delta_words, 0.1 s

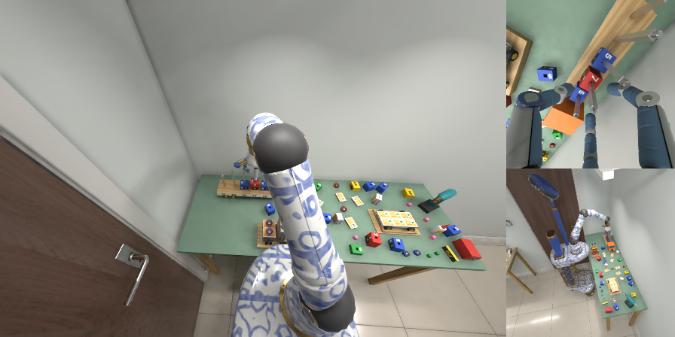R 10 617 513, -1 100 5, -3 -5 100, 58, tips 0 -37 147, 32 18 147, -33 19 147. Base. Camera 798, 0 75 66, 100 0 0

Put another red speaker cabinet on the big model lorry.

R right 1 up 11 near 1 close 1t500500500i500500500m500500500 B500500500
